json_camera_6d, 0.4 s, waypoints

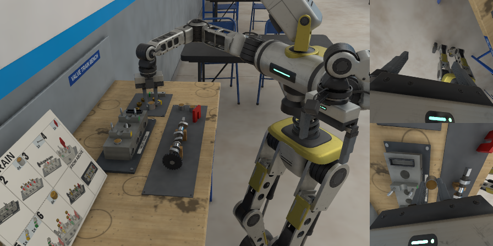R -138 -87 1366, 4 87 50, 99 -12 12, 29. L 325 52 787, 3 86 50, -46 -43 77, 110. Base. Camera 745, -4 -86 -50
{"right": {"position": [-0.138, -0.087, 1.366], "rotation": [-0.165, -0.487, 0.858, 0.986, -0.116, 0.123], "gripper": 0.029}, "left": {"position": [0.325, 0.052, 0.787], "rotation": [-0.886, 0.259, -0.384, -0.462, -0.432, 0.774], "gripper": 0.110}, "base": [0.000, 0.000, 0.000]}

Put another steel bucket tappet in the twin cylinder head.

{"right": {"position": [-0.219, -0.094, 1.304], "rotation": [0.060, -0.503, 0.862, 0.997, -0.003, -0.071], "gripper": 0.020}, "left": {"position": [0.324, 0.052, 0.788], "rotation": [-0.886, 0.260, -0.384, -0.463, -0.432, 0.774], "gripper": 0.110}, "base": [0.000, 0.000, 0.000]}
